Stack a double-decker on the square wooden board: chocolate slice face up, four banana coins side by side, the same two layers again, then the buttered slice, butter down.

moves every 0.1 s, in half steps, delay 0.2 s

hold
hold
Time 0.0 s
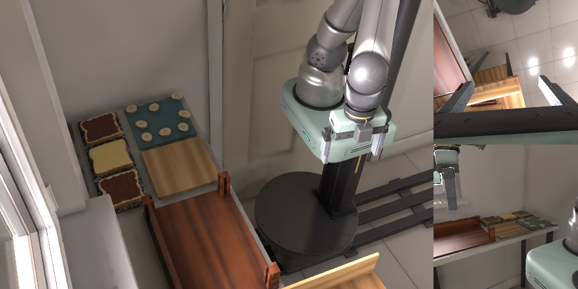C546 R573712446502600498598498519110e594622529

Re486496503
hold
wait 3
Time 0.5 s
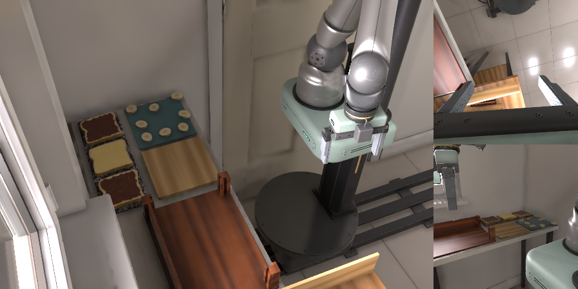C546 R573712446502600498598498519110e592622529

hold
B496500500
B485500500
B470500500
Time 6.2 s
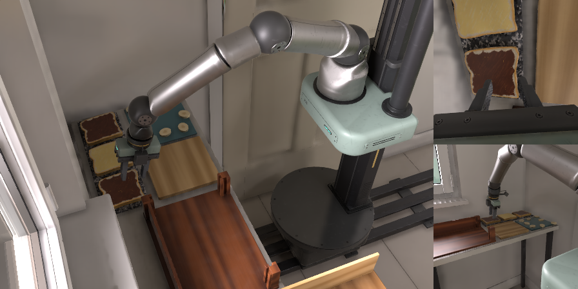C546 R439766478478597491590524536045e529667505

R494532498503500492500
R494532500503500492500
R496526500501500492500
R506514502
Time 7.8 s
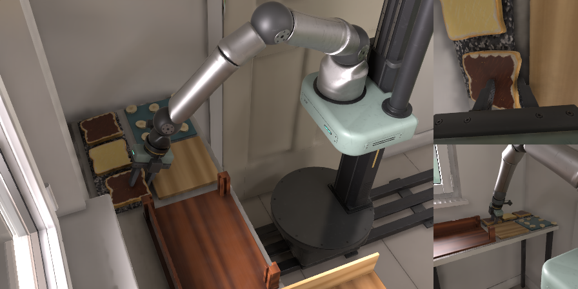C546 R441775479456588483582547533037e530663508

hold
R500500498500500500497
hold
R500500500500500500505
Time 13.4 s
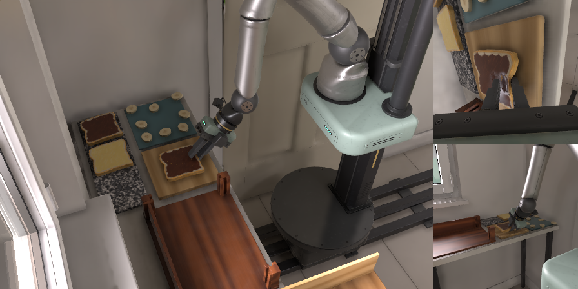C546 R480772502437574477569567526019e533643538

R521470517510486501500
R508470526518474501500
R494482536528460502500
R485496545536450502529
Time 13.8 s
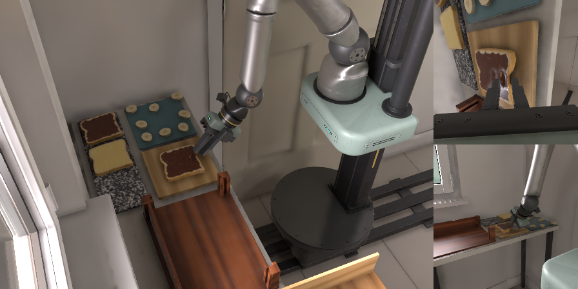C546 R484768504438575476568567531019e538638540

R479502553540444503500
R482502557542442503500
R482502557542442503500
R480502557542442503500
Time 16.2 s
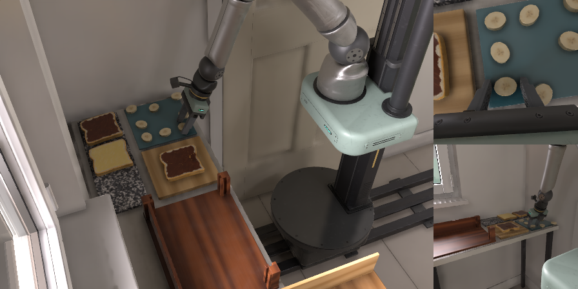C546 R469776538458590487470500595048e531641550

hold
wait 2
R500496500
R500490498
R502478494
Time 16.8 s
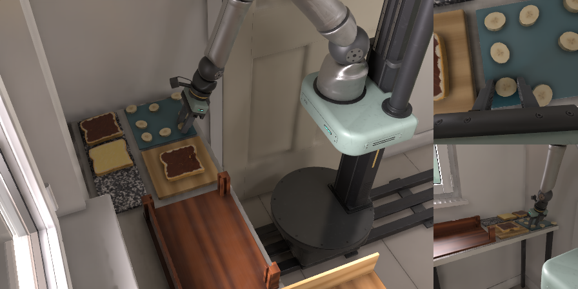C546 R469776538458590487470500595038e531641550

R501464486
R500452462500498500500
R498450434
R496466412500498500500
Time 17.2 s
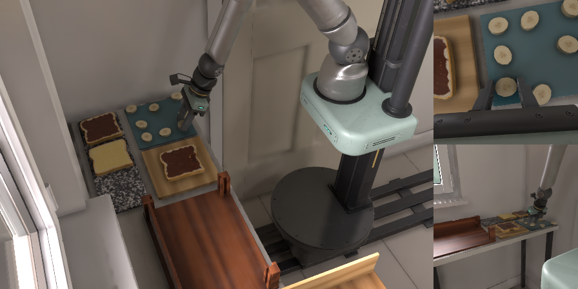C546 R469773537458590487470500595038e535638552

R498488402500496500500
R497502398500496500500
R497504398
R498502400500498500500
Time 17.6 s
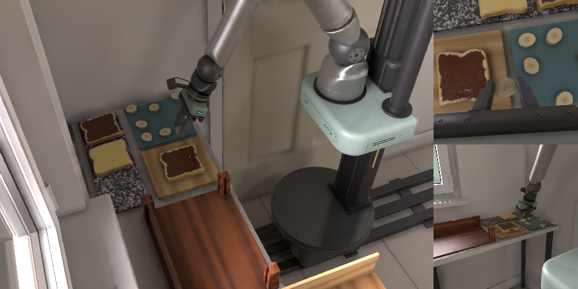C546 R469764521458590486469500595038e540636543

R496502408500496500500
R498502430
R499502452
R498500474
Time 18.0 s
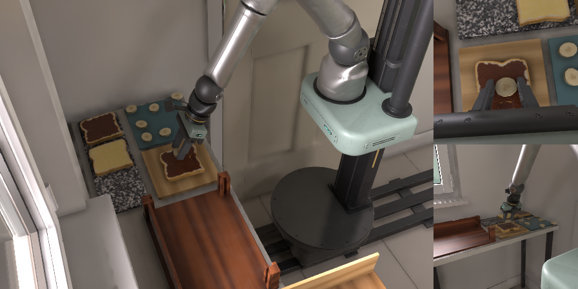C546 R468765497459590485466500594038e541639529

hold
hold
hold
R496512500
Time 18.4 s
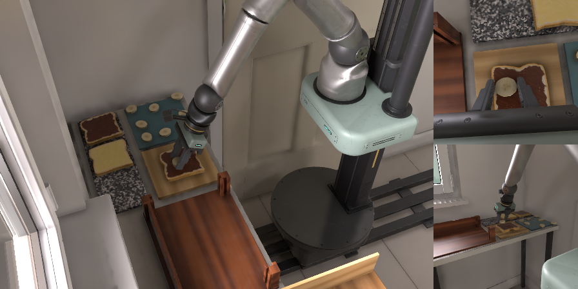C546 R468765490459590485466500594038e542641524

R494522498
R492526497
R492522497
R496516498
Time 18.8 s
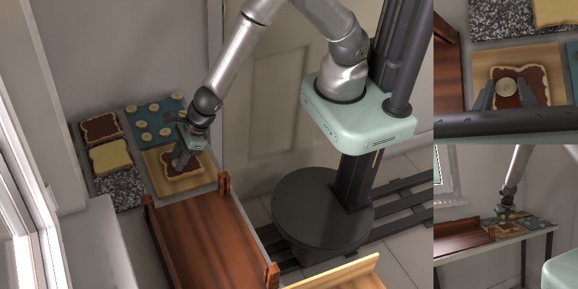C546 R467768490459590485466500594038e540642523

R498506498500500500507
hold
hold
hold
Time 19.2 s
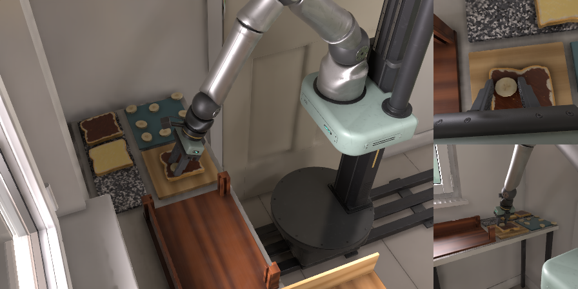C546 R466771489459590485466500594040e538645521

R501484508500498500500
R497466518
R493462545500496500500
R488468567502492496500
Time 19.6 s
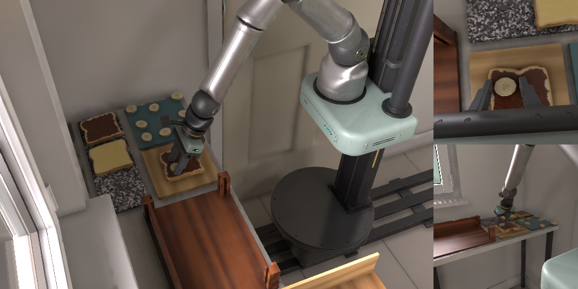C546 R466768490459590485465500594045e538644523

R484480587502490496500
R482494595500490496495
R482504595500490498500
R482510595500490500500
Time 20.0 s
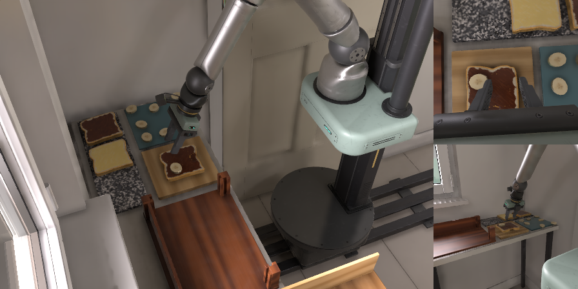C546 R463763506461591483460500591045e537639540

R486518589498490502500
R485526581496492506500
R490528561497494508500
R494524536
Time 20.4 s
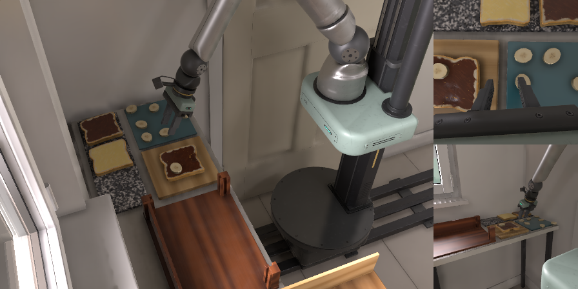C546 R459766526462590479453500588040e532641561

R497514516498500502500
hold
hold
R500500500
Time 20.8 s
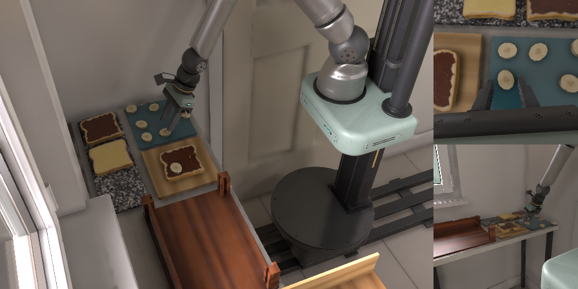C546 R458770533459588477451500587040e529644569

R498502500
R494512498
R490524495
R488528493
R488526493
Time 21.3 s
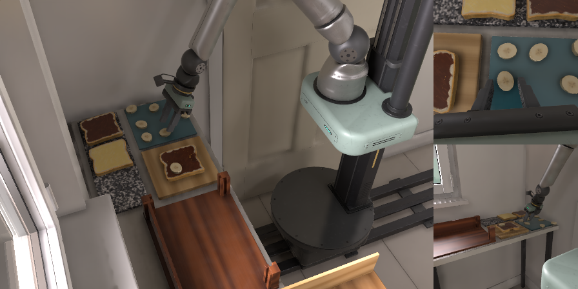C546 R457772533459588477451500587040e528645568

R494516496
hold
R500500500
R500500500500500500491
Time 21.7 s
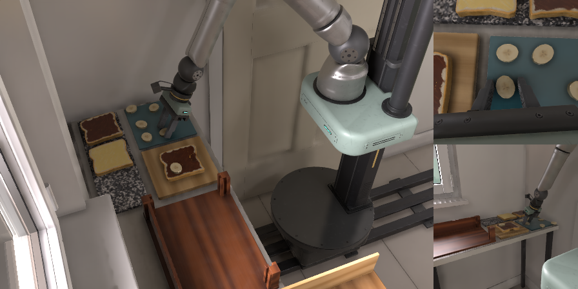C546 R455776532459588477451500587040e524649566

hold
hold
hold
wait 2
R500498500
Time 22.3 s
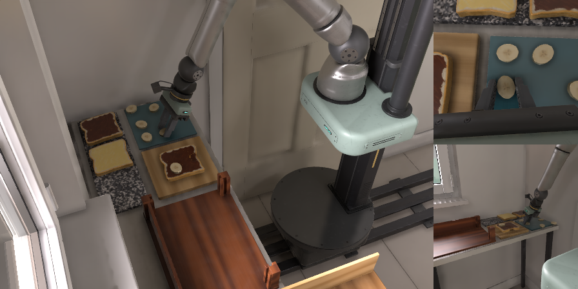C546 R455776532459588477451500587031e524648566

R500492500
R500478496
R501466490
R508456469500504500500
R515452447500506500500
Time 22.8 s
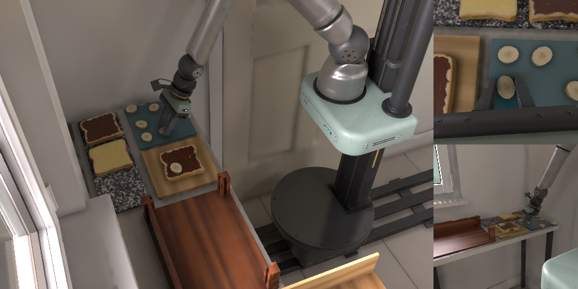C546 R455773531459588477451500587031e525647566

R519466427500506500500
R523488418500508500500
R523498414500508500500
R521500422500508500500
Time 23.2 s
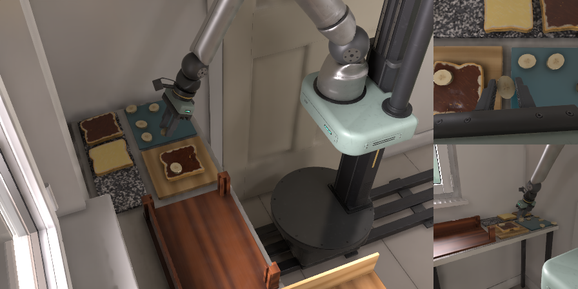C546 R459765519458588479455500589031e532641557

R514500441500506500500
R511502459500504502500
R505502482
R502500494
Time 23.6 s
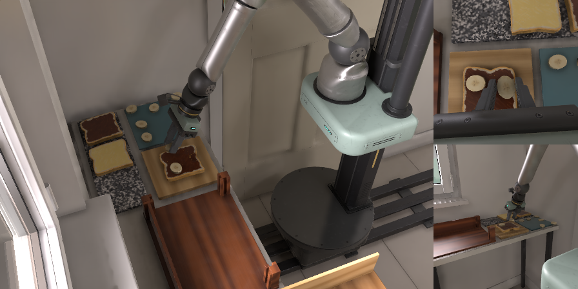C546 R463765503457588481460500592031e536640539

hold
hold
R496512498
R494524498
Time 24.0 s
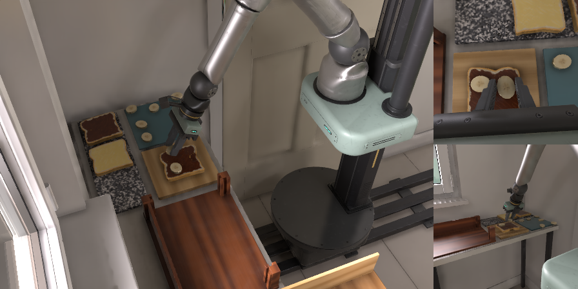C546 R463765502456588481460500592031e537640535

R492526497
R492522497
R496514496
R500508498500500500507
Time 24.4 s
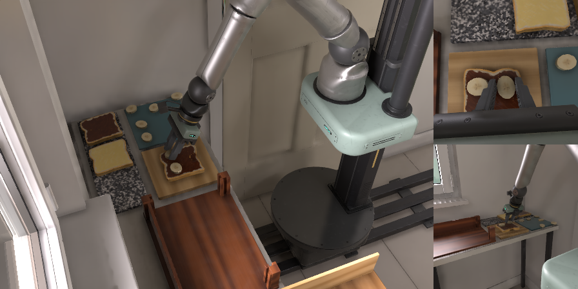C546 R462769501457588481460500592031e535642533

hold
hold
hold
hold
hold
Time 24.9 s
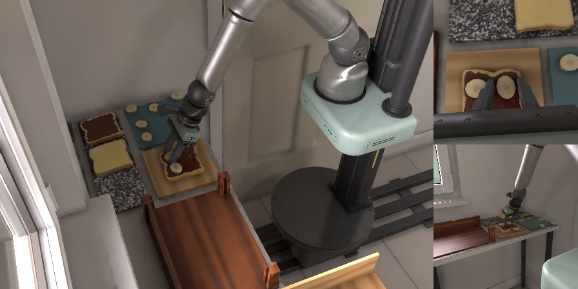C546 R462771501457588481460500592038e533644532

R496484506
R491468515
R478464533500498500500
R463472554500496500500
R452484571498494502500
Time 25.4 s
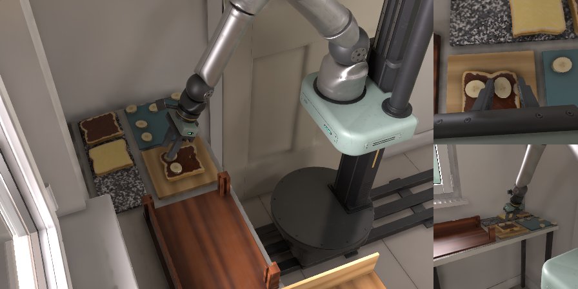C546 R460766503457588481460500592038e534642535

R449498575498494502508
R453514573500494502500
R458524565500494502500
R471526546498496502500
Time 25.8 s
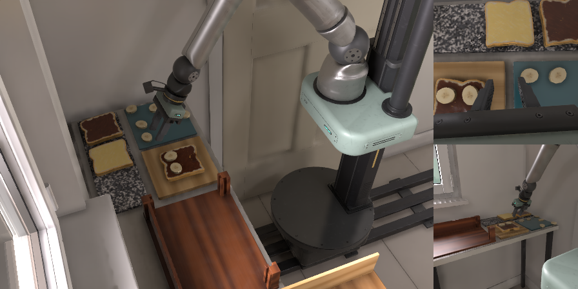C546 R450764519456587479456500590046e529643553

R482524529
R491514513
R498506502
hold
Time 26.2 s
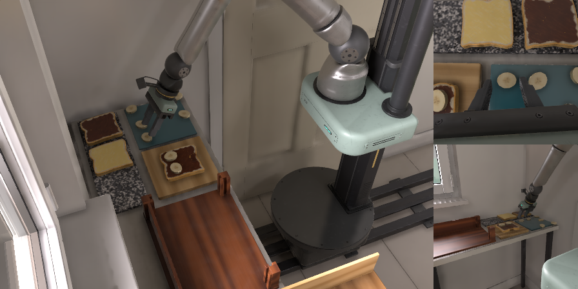C546 R444769527456587477454500589046e523649565

hold
R496510496500510500500
R490522495500520500500
R488528493500516500500
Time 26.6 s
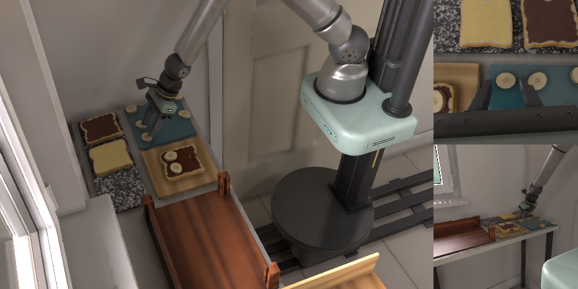C546 R444770528456587478455500589046e523650565

R490528499
R494518498
R498506498
R500500500
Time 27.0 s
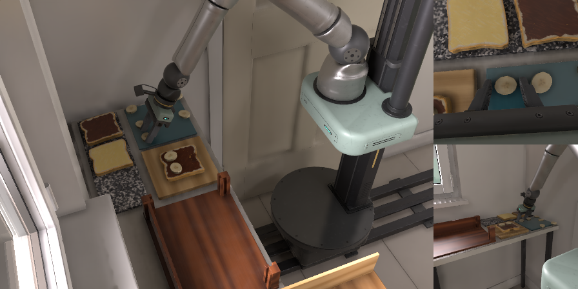C546 R441776527454587482463500593046e520652556

R500500502500500500491
R500500500
hold
hold
